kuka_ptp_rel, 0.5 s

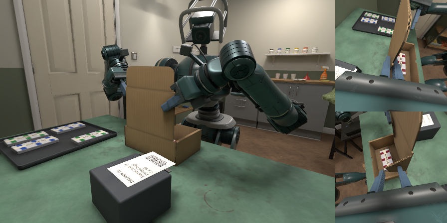R joints 67 30 -42 102 -89 88 -20, 470 -39 964, 8 67 -74, 99 -11 0, 36. L joints 63 36 -33 81 -73 93 -53, 526 145 966, -2 -82 -57, -100 4 -2, 7. Torso joints 258. Base. Camera 913 427 1070, -78 -57 -24, -59 81 2

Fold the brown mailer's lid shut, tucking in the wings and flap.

R: PTP_REL {A1 -3.00, A2 1.65, A3 -1.53, A4 8.06, A5 -3.37, A6 -2.05, A7 7.37}
L: PTP_REL {A1 -13.10, A2 7.65, A3 7.25, A4 20.39, A5 -5.43, A6 -13.00, A7 -8.22}
L: GRIP(0.0)
